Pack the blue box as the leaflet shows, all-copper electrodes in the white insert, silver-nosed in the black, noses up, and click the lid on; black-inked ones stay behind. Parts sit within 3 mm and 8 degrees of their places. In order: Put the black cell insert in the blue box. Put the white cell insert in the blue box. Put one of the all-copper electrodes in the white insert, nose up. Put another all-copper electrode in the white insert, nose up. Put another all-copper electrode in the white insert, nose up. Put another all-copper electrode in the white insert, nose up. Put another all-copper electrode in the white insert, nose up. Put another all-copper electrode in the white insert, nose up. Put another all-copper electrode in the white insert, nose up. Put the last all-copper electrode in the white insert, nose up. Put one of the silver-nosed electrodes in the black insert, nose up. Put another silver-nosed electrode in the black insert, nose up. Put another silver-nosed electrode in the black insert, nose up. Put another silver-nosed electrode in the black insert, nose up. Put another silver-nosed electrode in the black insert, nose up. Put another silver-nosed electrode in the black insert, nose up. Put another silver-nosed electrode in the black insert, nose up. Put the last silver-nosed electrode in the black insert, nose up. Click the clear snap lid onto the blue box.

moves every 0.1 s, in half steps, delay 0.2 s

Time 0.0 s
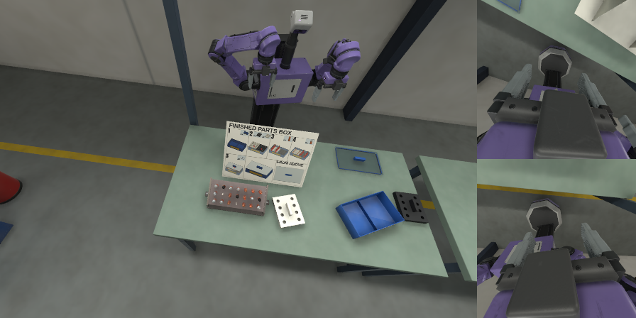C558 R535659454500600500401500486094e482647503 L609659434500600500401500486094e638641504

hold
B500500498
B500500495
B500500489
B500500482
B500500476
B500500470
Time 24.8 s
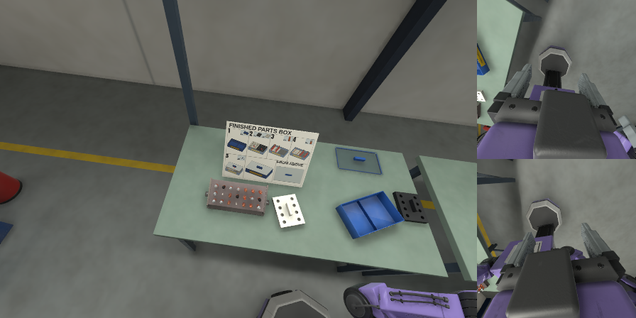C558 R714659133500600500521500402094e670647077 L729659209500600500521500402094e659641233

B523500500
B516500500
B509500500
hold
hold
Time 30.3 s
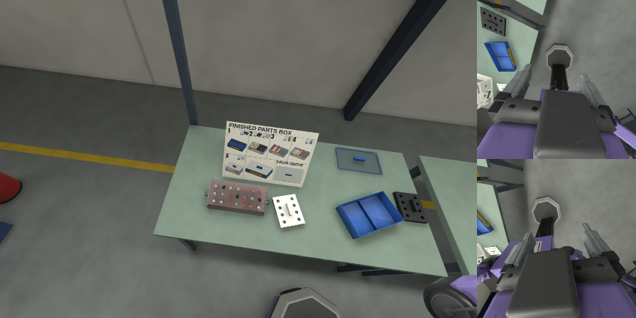C558 R727592135500600500521500402094e681580079 L743600221500600500505500400094e667573244

L507592611500552500500
L506594610500552500500e490528605
L503594610500550500495e491536606
L501596609500550500500e491544603
L499598608501550498497e489550598
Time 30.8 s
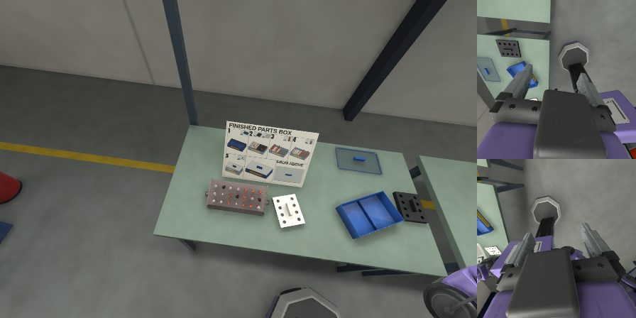C558 R727592135500600500521500402094e681580079 L744619244500600500470499405086e664576265

L498600607501550498500
L493600607501550498495
L490602605500550500500
L488602604500548500496
L486604603500548500500
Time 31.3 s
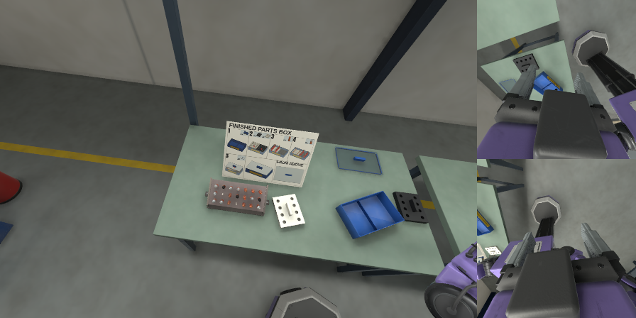C558 R727592136500600500521500402094e681580080 L744640266500600500438500421078e661588284

L485604602500548500494e480574570
L481606600502548501500e479576564
L479606599502546501494e476576558
L478608598503546499500
L476608597501546498494
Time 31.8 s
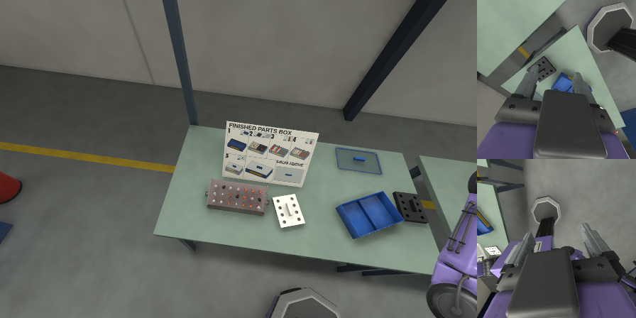C558 R727592136500600500521500402094e681580079 L740661287500600499415499447062e657602298

L472608595500546500500
L468608595500544500493
L466608594500544500500
L466610591501544498493
L465612588501544498500
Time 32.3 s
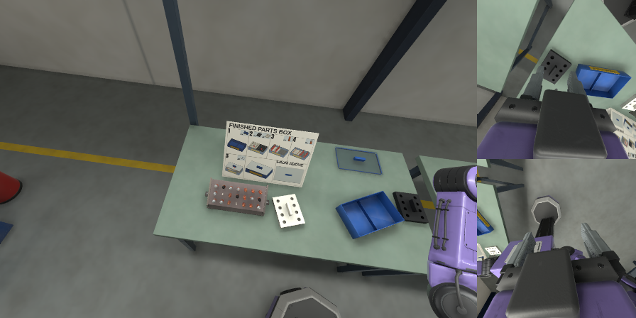C558 R727592136500600500521500402094e681580080 L734686309500600499402499480042e652616306

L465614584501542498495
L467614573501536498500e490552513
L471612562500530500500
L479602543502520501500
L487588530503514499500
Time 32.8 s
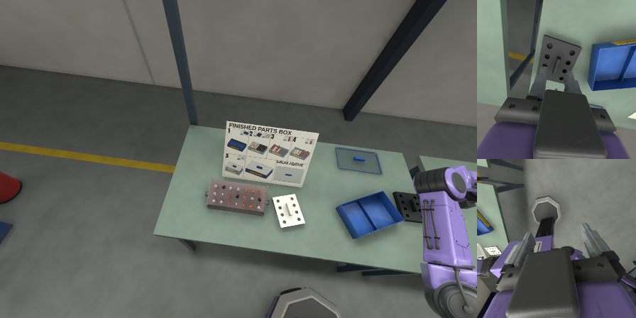C558 R727592136500600500521500402094e681580079 L728707323500600499400500505037e649627309

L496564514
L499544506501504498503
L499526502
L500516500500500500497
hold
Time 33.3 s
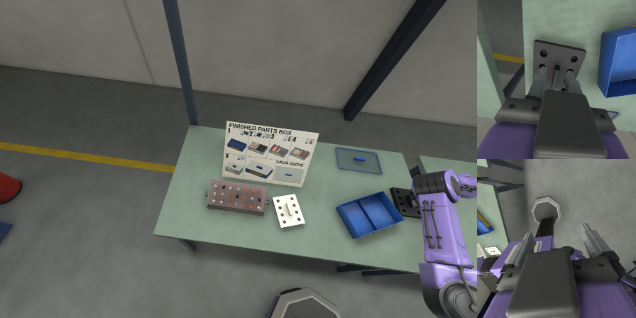C558 R727592136500600500521500402094e681580079 L726721327500600500401500511040e652631309

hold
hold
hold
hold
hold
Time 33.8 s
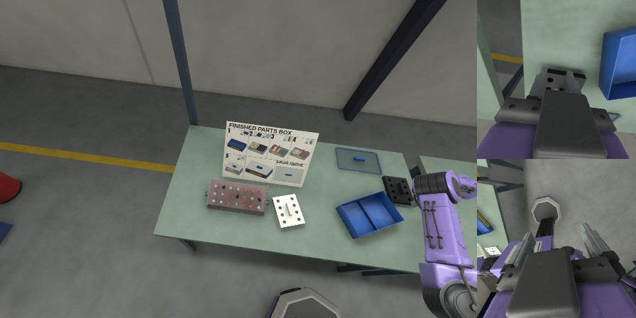C558 R727592136500600500521500402094e681580080 L726722327500600500401500511036e653631309

L491500508
L483500518
L474500524
L474500524
L479500520501502498500
L485500514
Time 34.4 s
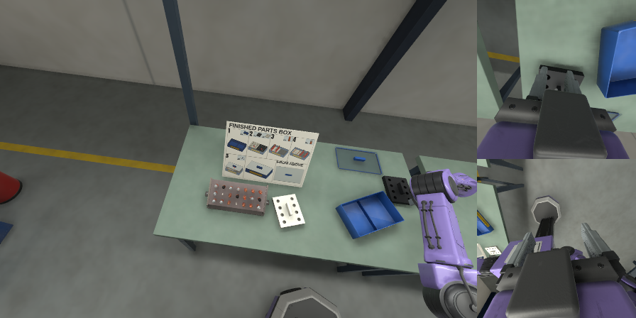C558 R727592136500600500521500402094e681580080 L723722330500600500401500511036e650631309

L491500508
L494500506500500500500
hold
hold
hold
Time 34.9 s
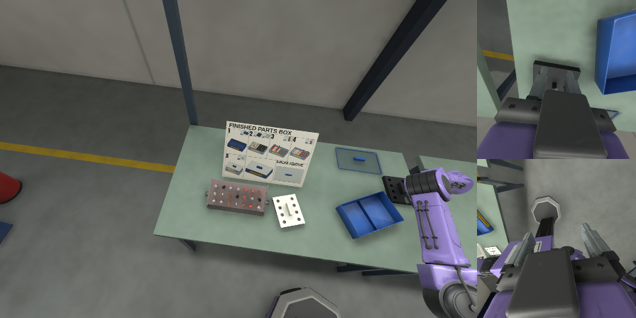C558 R727592136500600500521500402094e681580080 L721722332500600500401500512036e648632310

L501500510
L501500522
L503500539
L502502548
L501502547
L500502539
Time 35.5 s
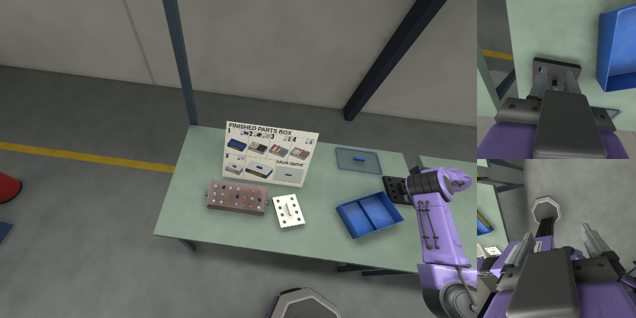C558 R727592136500600500521500402094e681580079 L721722336500600500401500512036e650632310

L501500526
L501500519500500500500
hold
L500500504
hold
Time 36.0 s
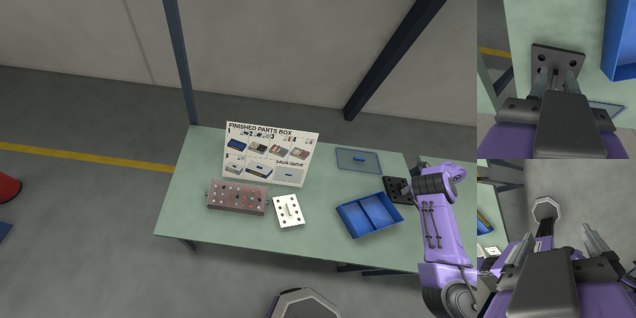C558 R727592136500600500521500402094e681580079 L721722343500600500401500512036e653633309

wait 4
L502498501
hold
hold
hold
L500500512
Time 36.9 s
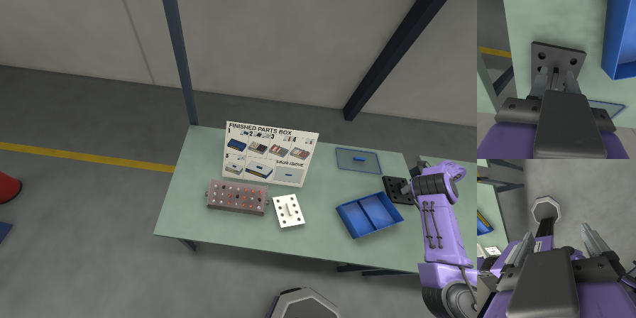C558 R727592136500600500521500402094e681580080 L721722344500600500401500512036e653633309

L504500525
L505500535
L505500540
L504500533
L502500524
L504498514
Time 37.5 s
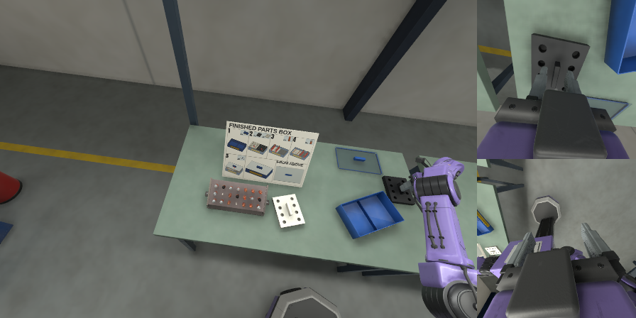C558 R727592136500600500521500402094e681580079 L722722350500600500401500512036e657635307

L502498508500498500500
hold
L499500502
hold
hold
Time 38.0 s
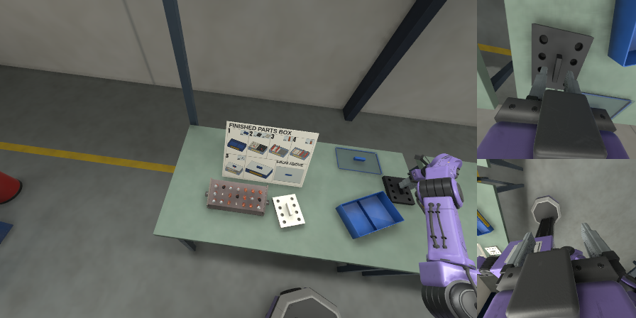C558 R727592136500600500521500402094e681580079 L723722352500600500401500511036e659636307

L500500500
hold
L500504500
L500510500502502501500
L497514501
L497514501
L497514501
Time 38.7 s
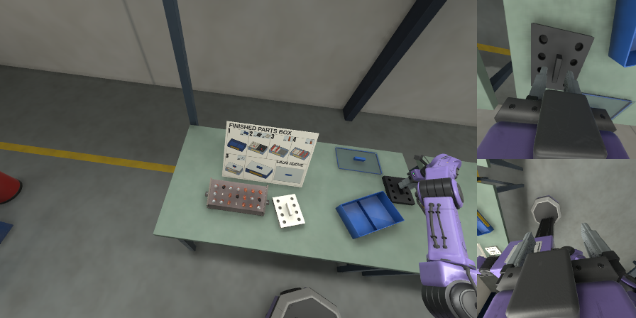C558 R727592136500600500521500402094e681580080 L722723352500600500401500512036e660636307

L500514500
L500514500
L500514500
L500514500
L500516500
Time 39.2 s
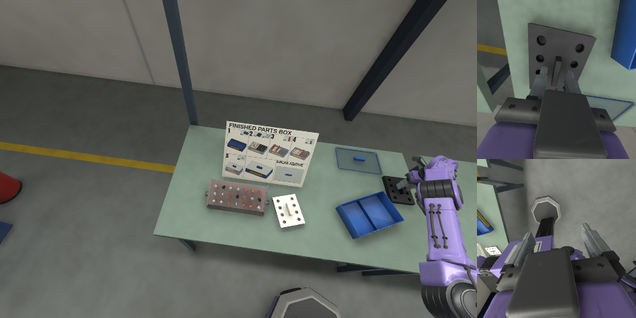C558 R727592136500600500521500402094e681580080 L722726352499600500401499512036e661637306

L500516500
L500516500
L500514500
hold
hold
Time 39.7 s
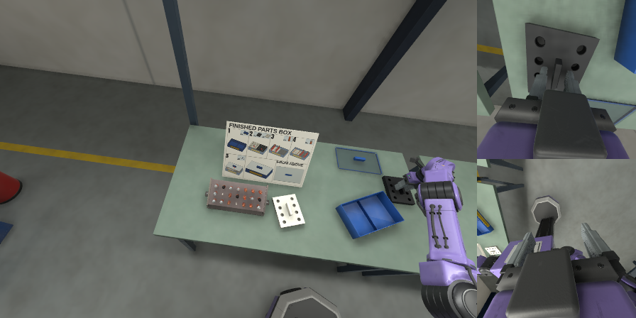C558 R727592136500600500521500402094e681580079 L722729352500600500401499512036e662639306

L500502500
L500500500500500500463
hold
hold
L500500500
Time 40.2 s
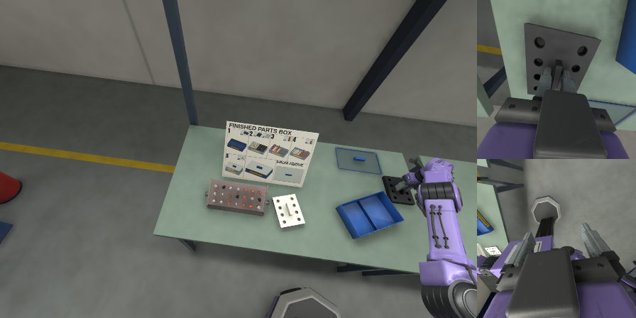C558 R727592136500600500521500402094e681580079 L722730352500600500401500512011e662640305

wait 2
L500486500
L498468499
L498438496e469472514
L494412494500496500500
L481392484500490500500
L466384475500484500500
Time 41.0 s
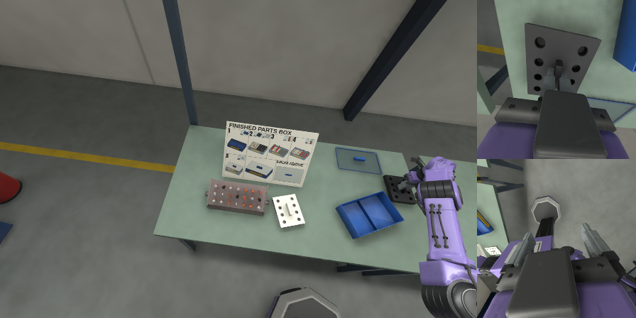C558 R727592136500600500521500402094e681580080 L722725352500600500401500512011e658636307

L442394457499474502500
L420412442499468502500
L402444427499466502500
L393470417497468501500
L390494415497470501500e356608481
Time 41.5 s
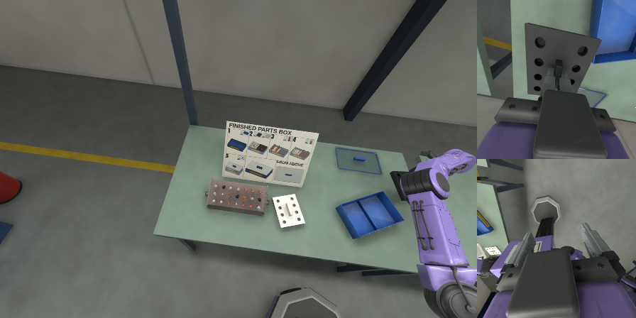C558 R727592136500600500521500402094e681580080 L712704345500600501400500497011e634632312

L393508414499472502500
L396520421501476503500
L404528430501478503500
L421536445499484502500
L443540460499488502500
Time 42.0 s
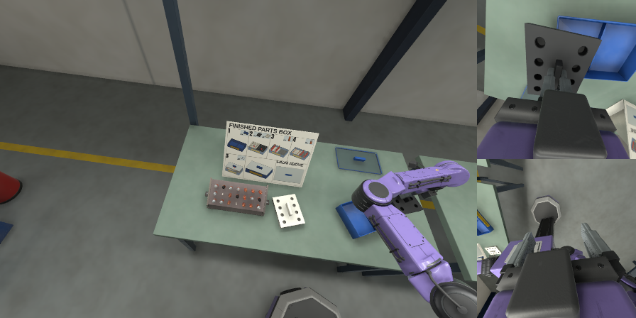C558 R727592136500600500521500402094e681580080 L689704327500600501403500476011e608652305

L466536475
L482528487
L492518493500498500500
L497512498
hold
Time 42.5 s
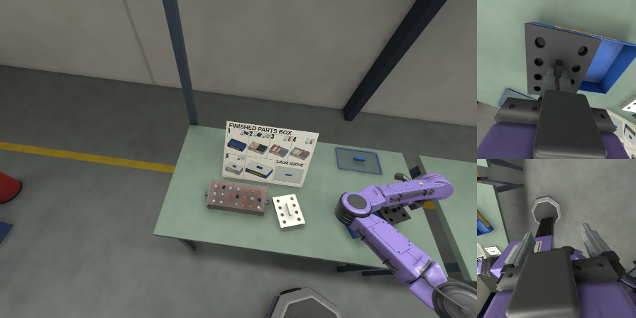C558 R727592136500600500521500402094e681580080 L681711321499600500404499471011e600657300

hold
hold
hold
L502500504
L506502506
L507502508
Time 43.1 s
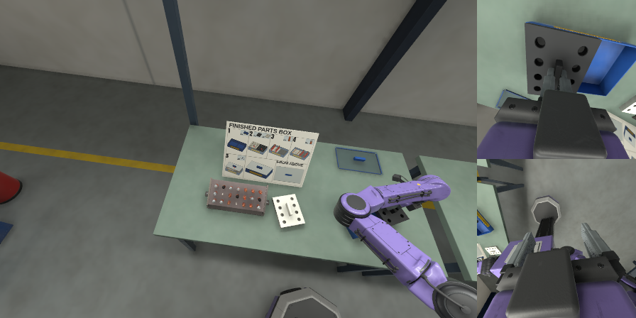C558 R727592136500600500521500402094e681580080 L681712322499600500405500470011e600658300

L507502508
L506500506498500499500
hold
L502500501
hold
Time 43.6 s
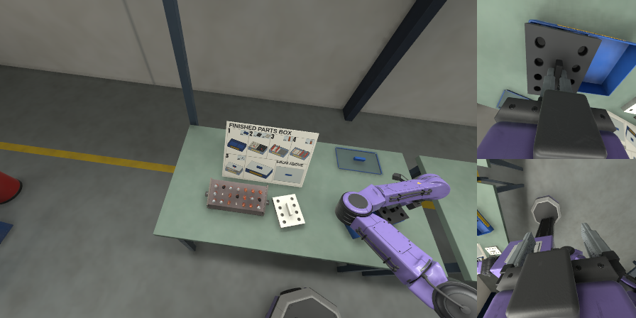C558 R727592136500600500521500402094e681580080 L682712323500600500405500470011e601657301

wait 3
L500502500
L498508499502502501500
L498512499
L498514499
L498514499
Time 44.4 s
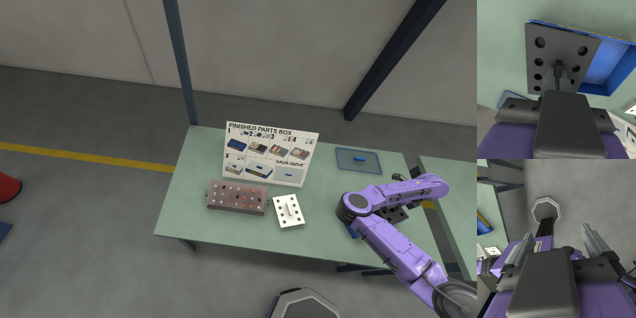C558 R727592136500600500521500402094e681580080 L682713323500600500404500470011e601657301

L500514500
L500514500
L500512500
L500512500e501506498
L501514498e501506498
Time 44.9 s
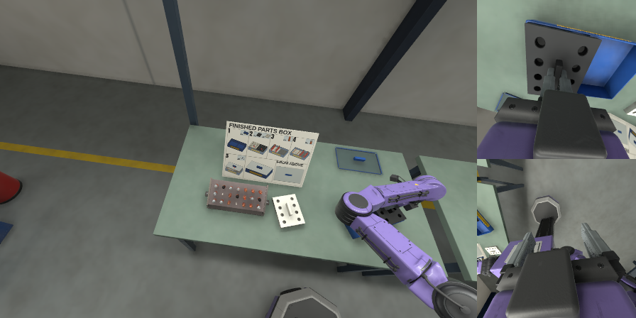C558 R727592136500600500521500402094e681580080 L682717323499600500404499471011e601657301

L501514498e501506498
L500514500e503506499
L502514501
L502514501
L503514499
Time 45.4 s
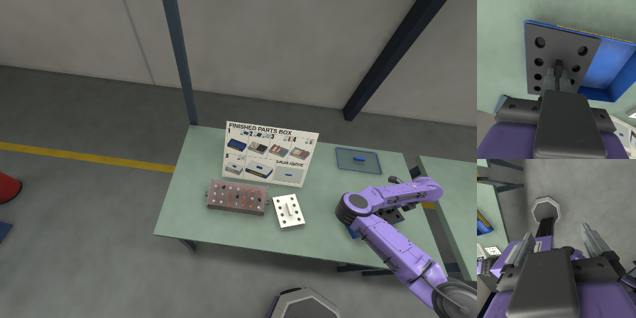C558 R727592136500600500521500402094e681580080 L682720323499600500404499471011e602659301

L501512498
L500514500
L500514500
L500514500
L500514500
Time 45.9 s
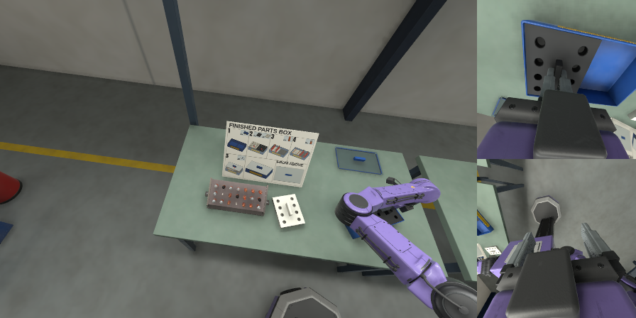C558 R727592136500600500521500402094e681580080 L682723323499600500404499471011e602659301

L500514500
L500514500
L500512500
L500512500
L501514498
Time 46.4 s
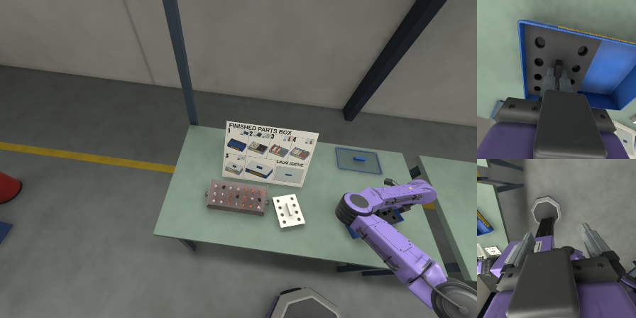C558 R727592136500600500521500402094e681580080 L682726323499600500404499471011e603659301

L499514497
L498512499
L500510500
hold
hold
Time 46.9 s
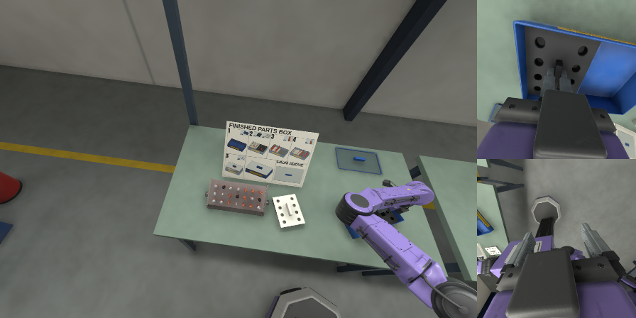C558 R727592136500600500521500402094e681580080 L682729323499600500404499471011e603659301

hold
L500502500
hold
hold
L500500500500500500500
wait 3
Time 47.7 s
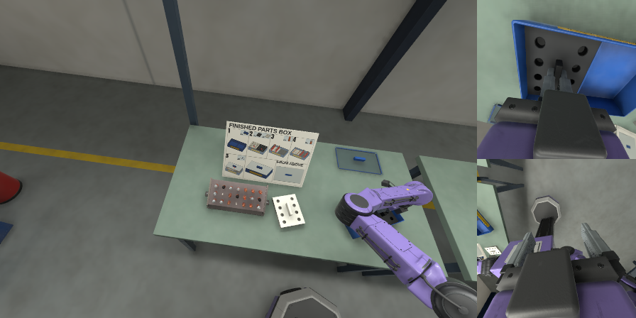C558 R727592136500600500521500402094e681580080 L682729323500600500404500471011e603659301

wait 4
L500500500500500500516
hold
hold
hold
L500498500
L500488500
L501476498501500503500
L501454498
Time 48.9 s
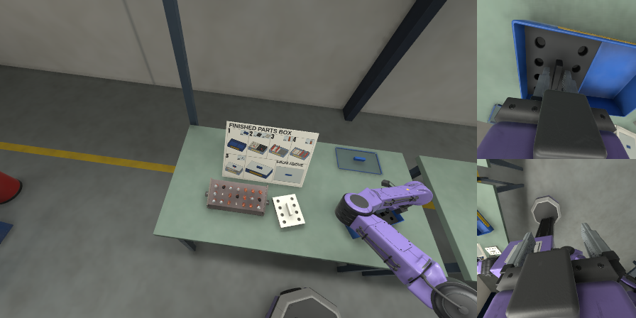C558 R727592136500600500521500402094e681580080 L682729323500600500404500471027e602659301

L503434499
L501424498
L500426500
L501440498
L500456500
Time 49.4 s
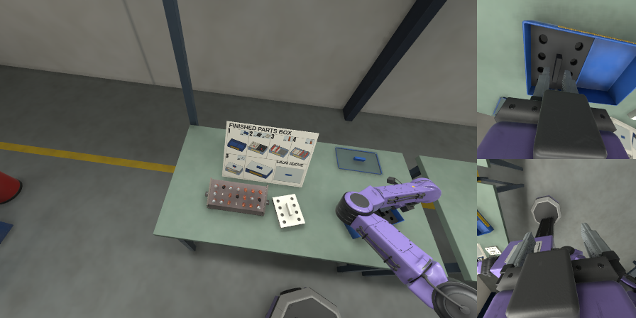C558 R727592136500600500521500402094e681580080 L683718323499600500404499471027e602657302

L500474500e500502500
hold
hold
hold
hold
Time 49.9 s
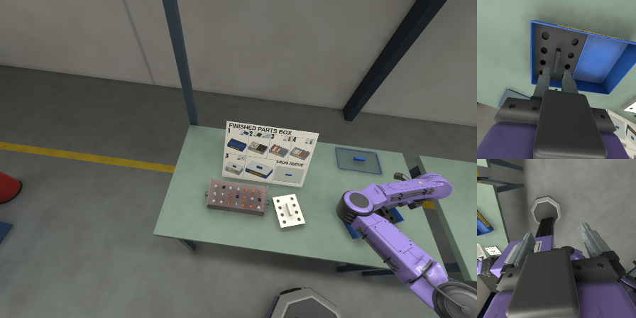C558 R727592136500600500521500402094e681580080 L683711323499600500404499471027e602656302

hold
B500500501
B500500509
B500500525
B500500544
R500500504 L496500502 B500500558
B500500566
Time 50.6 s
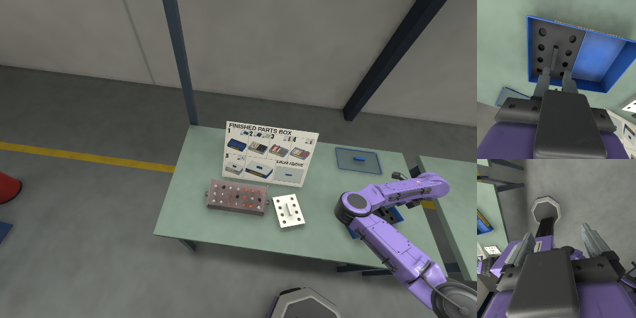C558 R729592141500600500527500404094e687580083 L673711326499600500406499465027e594656300

B500500568
B500500565
B500500556
B500500542
B500500525
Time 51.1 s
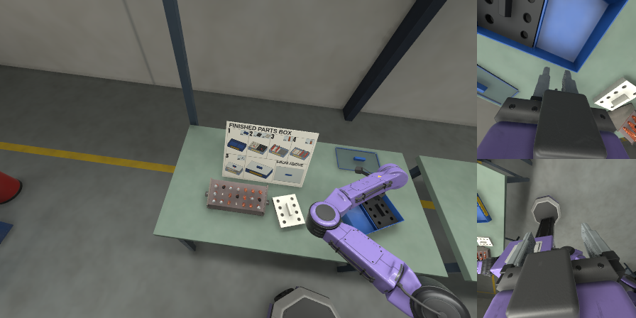C558 R734592164500600500547500411094e707580099 L640711332499600500416499446027e566657288

L503500499 B497500509
R500500496 L505500499 B487500502
B471500502
B457500505
B446500507
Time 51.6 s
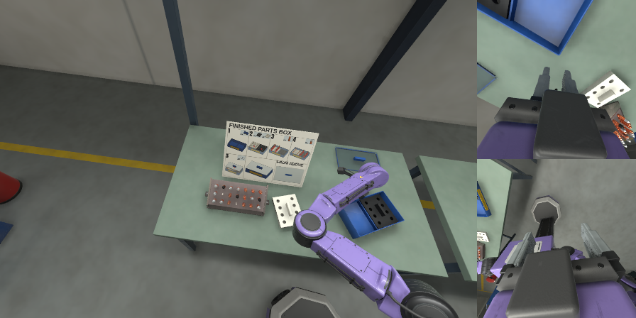C558 R732593169499600500552500415094e705580100 L626711330498600500420498440027e556656283

R483494493 B441500509
B441499509
B448500508
B459500505
B473500503
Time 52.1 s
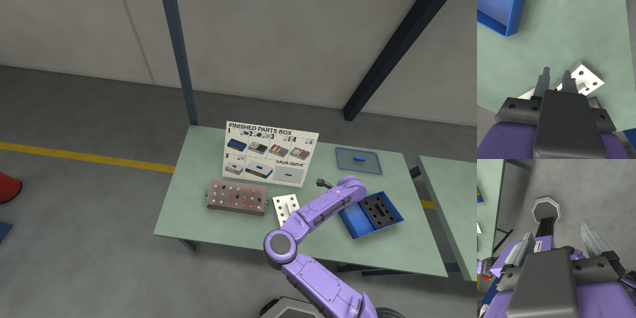C558 R706592157500600500555500416094e683580087 L598711315499600500421499438027e529656265

hold
hold
hold
hold
hold
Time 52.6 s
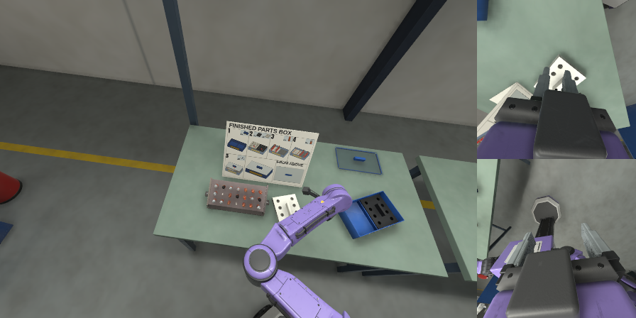C558 R700592153500600500555500417094e678580084 L590711311499600500422499438027e522656261

hold
L497498498
hold
hold
hold
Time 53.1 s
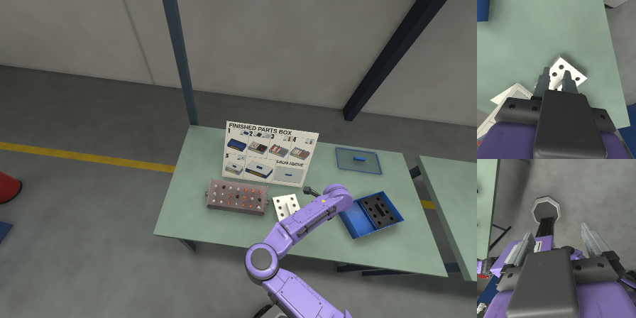C558 R699592153500600500555500417094e678580084 L590711310499600500422499438027e522656261

hold
hold
hold
L495500504500504500504
L488500509500510500503
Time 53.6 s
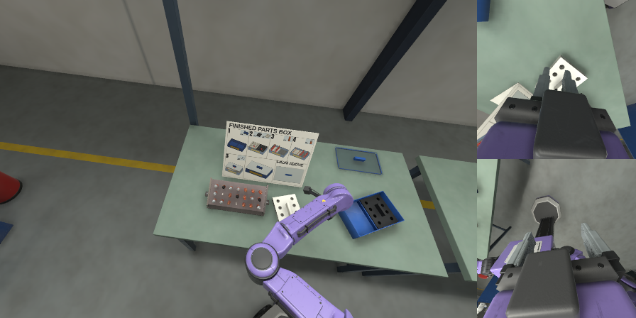C558 R700592153500600500555500417094e678580084 L590711311499600500422499438027e523656261

L475498515500518500500
L465496521500526500500
L453494528500534500500
L446496533498540499504
L441498537498544499500
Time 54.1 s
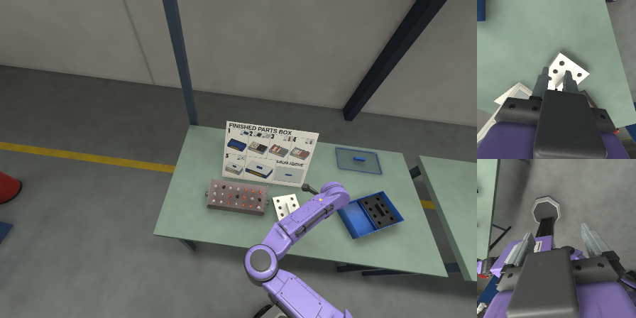C558 R700592153500600500555500417094e678580084 L585710314499600500414499449030e521658259

L441506537498544499500e497526482
L445522535500542500500
L453538528501536498500
L465548521502526501500
L477550512500516500504
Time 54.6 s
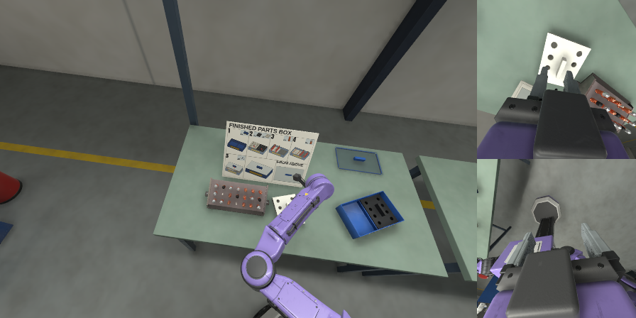C558 R700592153500600500555500417094e678580084 L573713321500600499403500476034e521663256

L489540507
L496530502500504500500
L497520501502502501497
L500512500
hold
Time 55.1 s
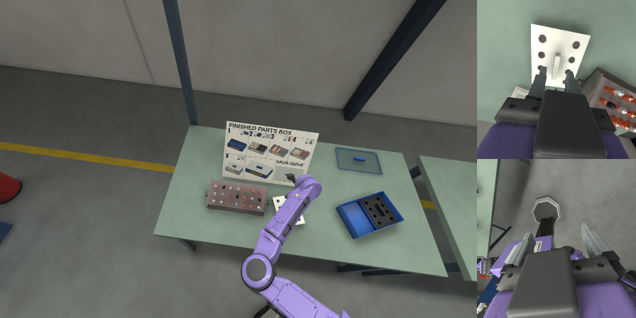C558 R700592153500600500555500417094e678580084 L570721323500600499401500484035e521665255

hold
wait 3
L500502500
L502506501501498498500
L502512501499496497500
L504514500e504510500
